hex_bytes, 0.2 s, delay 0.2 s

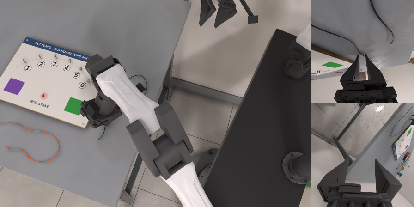R 179 737 605, -54 83 -13, -76 -55 -34, 75. L -159 821 293, -40 85 -35, 66 0 -75, 18. Camera 1635, 0 92 40, 100 0 0

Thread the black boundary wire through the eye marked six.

8008008008008008000007FF8088007FA7FF806D35
